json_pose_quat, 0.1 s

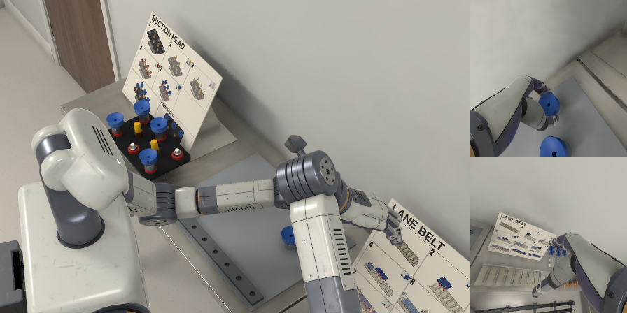R 500 -117 518, 0 0 -100, 100 0 0, 96, tips 15 -12 123, 21 106 124, 4 106 125, -13 107 122, -28 104 102. L 617 282 42, 0 0 -100, -94 -35 0, 40, tips 15 -19 124, 24 -74 125, 7 -74 125, -10 -40 60, -21 -39 54. Base. Camera 122 -775 1445, 18 69 -70, 96 -28 -3
{"right": {"position": [0.500, -0.117, 0.518], "rotation": [0.000, 0.707, 0.707, 0.000], "gripper": 0.096, "thumb": [0.015, -0.012, 0.123], "index": [0.021, 0.106, 0.124], "middle": [0.004, 0.106, 0.125], "ring": [-0.013, 0.107, 0.122], "little": [-0.028, 0.104, 0.102]}, "left": {"position": [0.617, 0.282, 0.042], "rotation": [0.000, 0.821, -0.570, -0.002], "gripper": 0.040, "thumb": [0.015, -0.019, 0.124], "index": [0.024, -0.074, 0.125], "middle": [0.007, -0.074, 0.125], "ring": [-0.010, -0.040, 0.060], "little": [-0.021, -0.039, 0.054]}, "base": [0.000, 0.000, 0.000]}

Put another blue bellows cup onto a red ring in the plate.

{"right": {"position": [0.500, -0.117, 0.519]}, "left": {"position": [0.599, 0.301, 0.073], "rotation": [0.000, 0.843, -0.538, -0.002], "gripper": 0.025, "thumb": [0.016, -0.036, 0.121], "index": [0.023, -0.066, 0.124], "middle": [0.006, -0.066, 0.123], "ring": [-0.010, -0.041, 0.057], "little": [-0.021, -0.040, 0.052]}}
